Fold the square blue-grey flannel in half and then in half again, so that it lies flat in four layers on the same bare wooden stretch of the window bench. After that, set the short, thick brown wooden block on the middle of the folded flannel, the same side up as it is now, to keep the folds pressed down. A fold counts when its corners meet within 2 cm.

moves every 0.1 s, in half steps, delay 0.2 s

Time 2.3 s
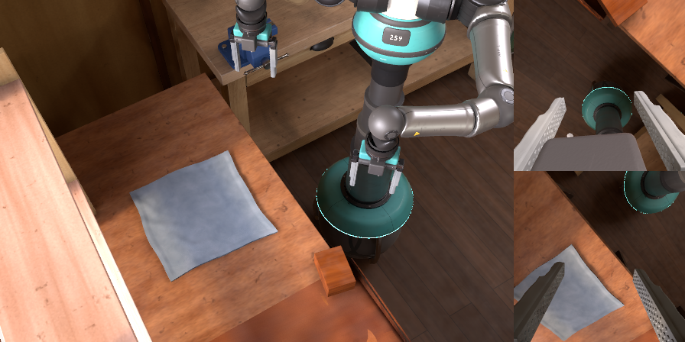C556 R485761501500600501596500474080e466711565 L552785429500600500403501526080e615739449

hold
R500504500 L500504500
R500514500e500514500 L500514500e500514500
R500526500e500528500 L500526500e500528500
R500538500e500538500 L500538500e500538500
R500546500e500544500 L500548500e500544500
R500552500e499548501 L500554500e501548501
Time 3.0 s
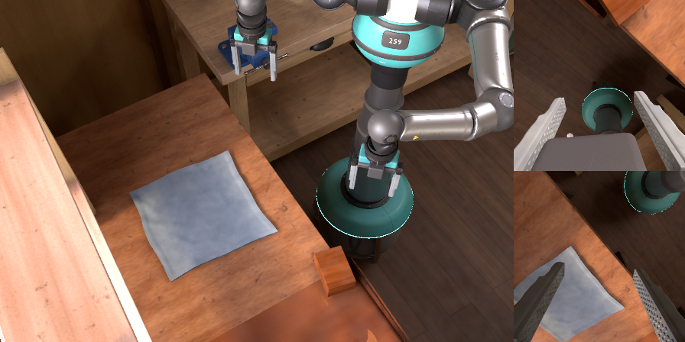C556 R485766501500600501596500474080e466714565 L552789429500600500403500526080e615742449

R500544500e500542500 L500544500e500542500
R500542500e500540500 L500540500e500540500
R500538500e500540500 L500538500e500538500
R500538500e500540500 L500538500e500540500
R500540500e500540500 L500538500e500540500
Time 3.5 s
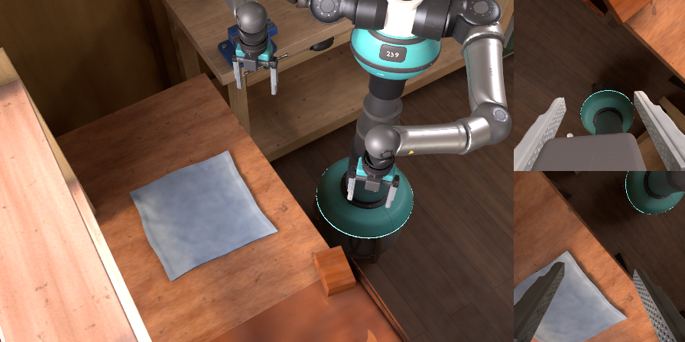C556 R485779501500600501596500474080e466726565 L552802429501600500403501526080e615754449

R500540500e500540500 L500538500e500540500
R500540500e500540500 L500540500e500540500
R500540500e500540500 L500542500e500540500
R500538500e500540500 L500540500e500540500
R500538500e500540500 L500538500e500540500
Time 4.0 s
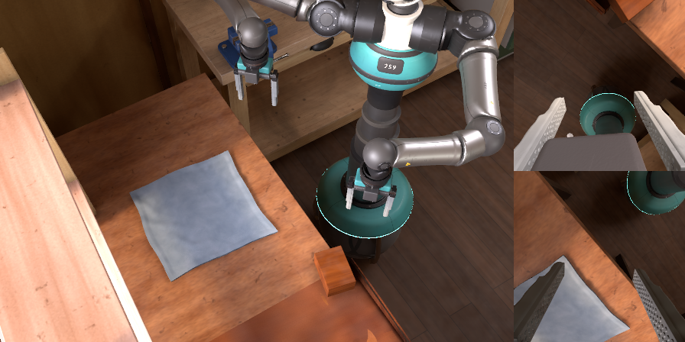C556 R485790501500600501596500474080e466737565 L552813429500600500403500526080e615765449

R500536500e500538500 L500534500e500538500
R500528500e503532500 L500528500e499532499
R500516500e503520500 L500516500e499520501
hold
hold
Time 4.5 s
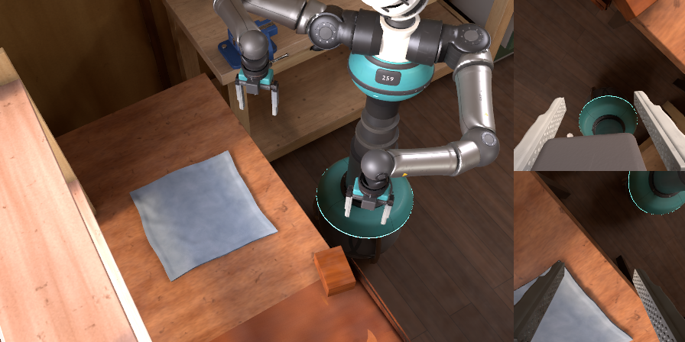C556 R485799501500600501596500474080e466747565 L552822429501600500403501526080e615776449

L500502500
hold
hold
R500500500500528500490 L490502504501496501460
R500500500500558500478 L480502508501492501460e486492500
R499500501500582500500 L469502514503488503460
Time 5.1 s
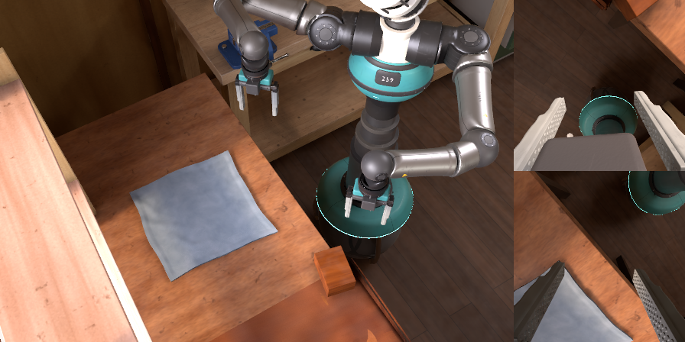C556 R485799501500600501596500474080e466748565 L552822429500600500403501526080e615776449

R500500500500600500476 L459500515501482504462
R500500500500608500500e520454506 L456502518501480504500
R500502500500606500484 L456502518501482504500
R500502500500598500500 L456502518503482506500
R499502499500588500492e521464502 L454502516504482504500
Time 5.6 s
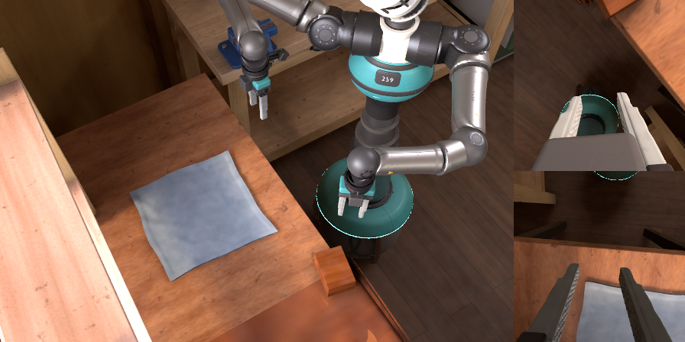C556 R485799501500600501549501413046e470739566 L543823433498600501401497513040e608776450

R489510494499568501500 L454502516504482504500
R478518491499546501500 L456502518504482504500
R472524488497536503500 L456502518504482504500
R471526487499534504500 L456502518504482504500
R471526487499534504500 L456502518504482504500
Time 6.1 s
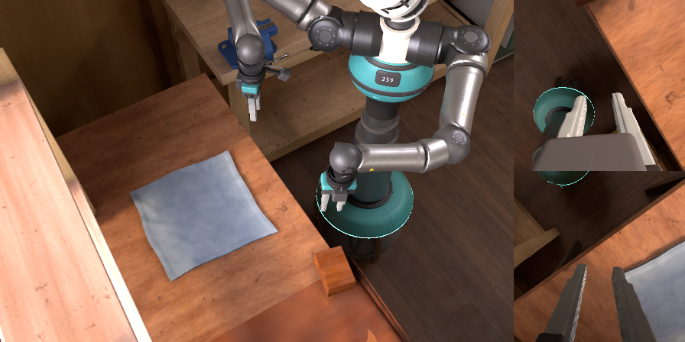C556 R482802500499600501476501403029e473732566 L530823438493600504400493494029e599777452

R472528488497534503500 L456502518503482503500
R472528488497536503500 L456502518503482503500
R472528488499536504500 L456500518504482504500
R472530488499534504500e497496480 L456502518504482504500
R472532488497534503500e496498482 L456502518504482504500
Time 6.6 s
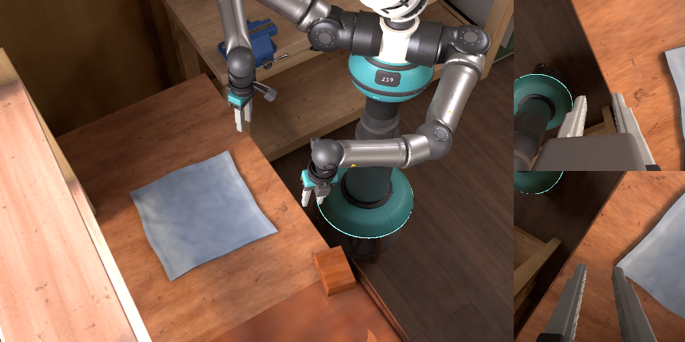C556 R474809497496600500445498416029e472732562 L517824443489599506403490476029e589777456

R470534490497534503500 L456502518506482503500
R472536488497534503500 L457502516506482503500
R475534488497532503500 L462500515504484504500
R479532490497528503500 L467500512503486503500
R483526491497520503500 L476500510503490500500
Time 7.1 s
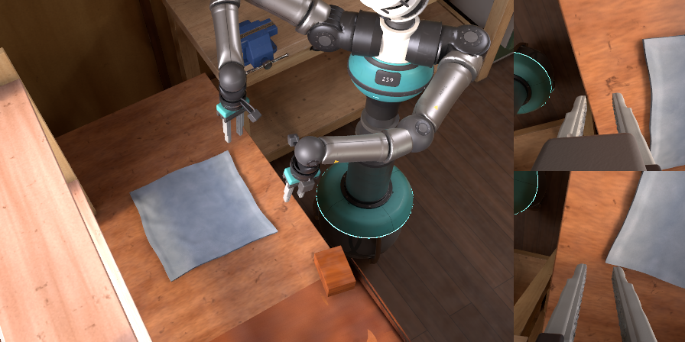C556 R466819494493600500421495439029e471732556 L506824448484598509409489459029e580776461

R487520496497514500500 L482500507501494501500
R493510498 L490500504501496501500
R499504499499502501500
R501500499
hold
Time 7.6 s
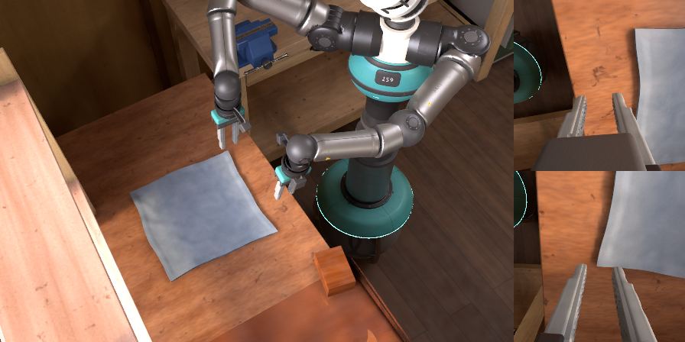C556 R462824492492600499413493451029e469735553 L500824450483598509413489453029e575775465

hold
hold
R499508501
R497522500
R494540500500498500500
R494550500
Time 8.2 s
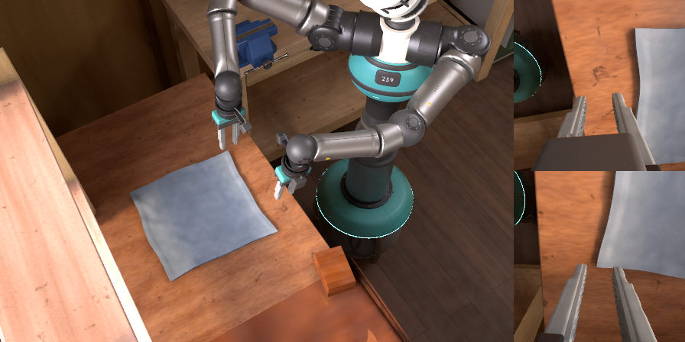C556 R462825492491600499413492451029e469735553 L500824450482598509413489453029e575775465

R496548501
R499536501
R500522500
R500510500
hold
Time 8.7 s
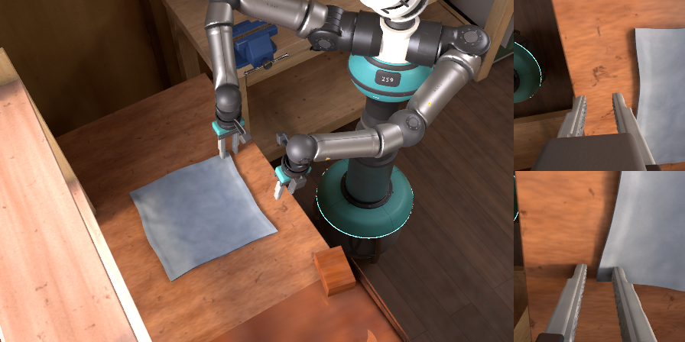C556 R461836492491600499414492450029e466741551 L500824450482598509413489453029e575775465

R500508500
R500506500
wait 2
R499506499500500500494
R497506497
R496504496500500500488
R493504496
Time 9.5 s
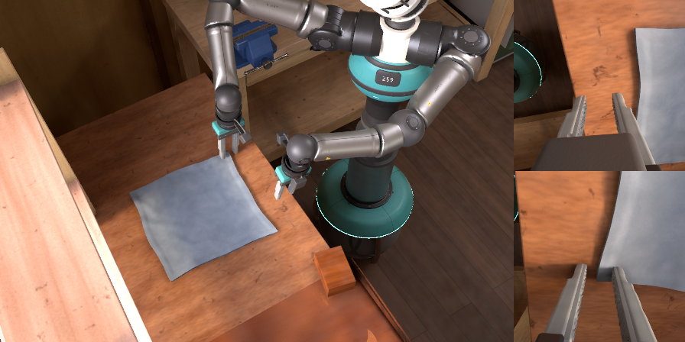C556 R461836492491600499414492450029e466741550 L501824450482598509413489453029e575775465

R493504496500500500482
R496504499
R499504501500500500493
R497504500
R497506500501500499495
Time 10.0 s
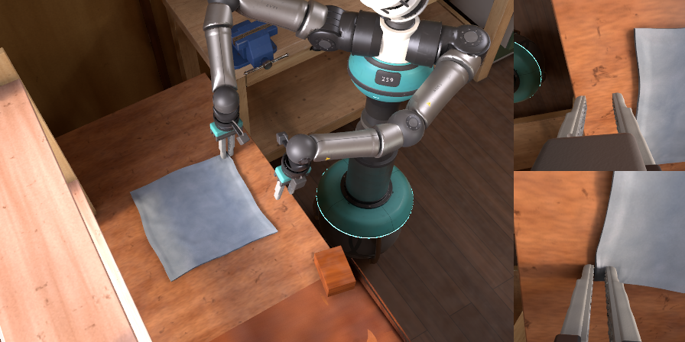C556 R460836491492600499414492450013e465741550 L500824450482598509413489453029e575775465

R494506500
hold
R496504501
hold
hold
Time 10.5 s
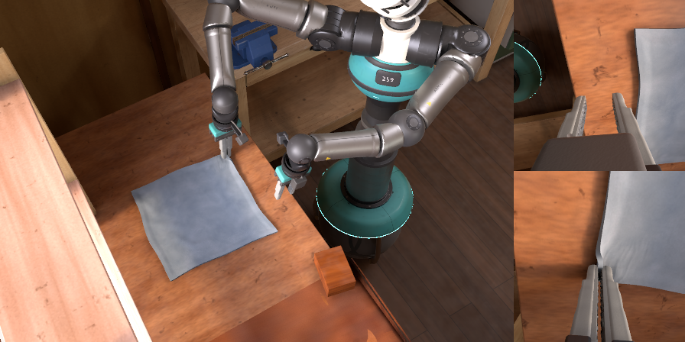C556 R459836491492600499414492450003e465742550 L501824450482598509413489453029e575775465

hold
R501502510
R505500520
R509498533
R513496543
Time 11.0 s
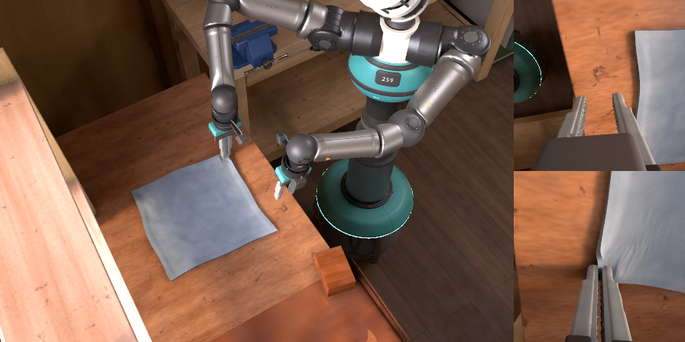C556 R459836492492600499414492450003e465742550 L501824450482598509413489453029e575775465

R515496544
R515496544
R515498541
R512500538
R509500530
